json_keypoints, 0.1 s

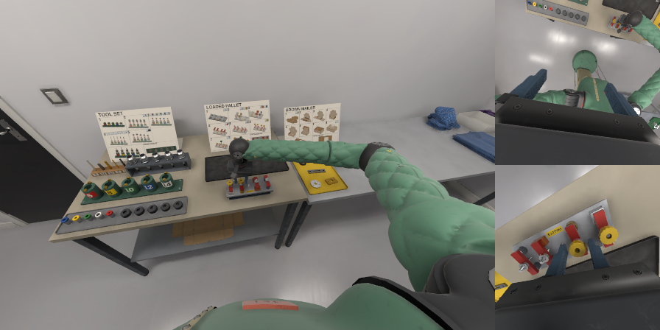R 665 -73 95, 0 0 -100, 21 98 0, 40. L 420 263 870, 0 0 -100, 0 -100 0, 110. Base. Head -10 45. Camera 142 -12 740, 69 -12 -71, -17 -98 0
{"right": {"points": [665.2, -72.6, 214.6, 659.1, -102.2, 94.7, 671.8, -43.9, 94.5]}, "left": {"points": [419.8, 264.1, 989.7, 419.9, 198.5, 870.0, 419.8, 328.5, 869.4]}, "base": [0.0, 0.0, 0.000], "head": [-0.175, 0.784]}

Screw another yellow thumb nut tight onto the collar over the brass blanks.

{"right": {"points": [665.9, -72.8, 215.3, 673.9, -102.1, 95.4, 658.7, -44.3, 95.2]}, "left": {"points": [419.4, 263.6, 989.8, 419.5, 198.1, 870.1, 419.4, 328.1, 869.6]}}
